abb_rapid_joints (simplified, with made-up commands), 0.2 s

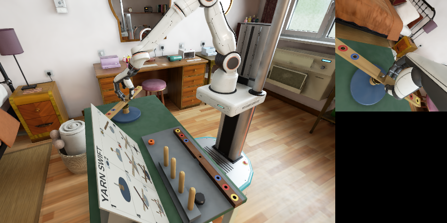R joints 23 23 111 -57 29 61, 591 -288 117, -10 -2 -99, 63 -78 -5, 26, tips 21 42 176, 33 90 178, 9 90 178, -15 61 79, -31 59 72. Torso joints 539. Base. Camera 882 619 577, -47 -71 -53, -84 55 0
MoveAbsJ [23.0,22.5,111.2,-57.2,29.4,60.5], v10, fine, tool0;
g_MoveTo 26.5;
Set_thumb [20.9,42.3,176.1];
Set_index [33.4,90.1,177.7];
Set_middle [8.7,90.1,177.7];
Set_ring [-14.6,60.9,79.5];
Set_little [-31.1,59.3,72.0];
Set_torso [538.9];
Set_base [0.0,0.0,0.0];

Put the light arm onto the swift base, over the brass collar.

MoveAbsJ [23.1,23.2,111.6,-58.5,28.3,62.7], v50, fine, tool0;
g_MoveTo 11.6;
Set_thumb [21.2,63.7,170.0];
Set_index [31.8,80.6,174.8];
Set_middle [8.2,76.2,171.9];
Set_ring [-14.2,60.7,78.9];
Set_little [-30.4,59.3,72.0];
Set_base [0.0,0.2,0.0];
